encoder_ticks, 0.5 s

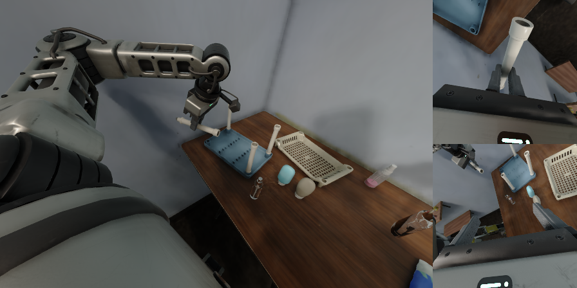R joints 55 46 -21 117 -74 90 6, 391 -124 352, 10 77 -62, 86 -38 -34, 110. L joints 111 66 -108 118 -93 107 149, 367 352 224, -6 37 -93, -99 -17 0, 16. Torso joints 378. Base. Head 39 43. Camera 104 52 506, 57 46 -69, 63 -78 0
2670,2569,1813,3375,1206,3070,2112,110,3314,2796,824,3391,992,3262,3745,16,378,0,0,2048,2491,2540

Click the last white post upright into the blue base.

2670,2569,1813,3375,1205,3070,2112,110,3314,2798,824,3393,991,3263,3744,0,378,0,0,2239,2491,2540
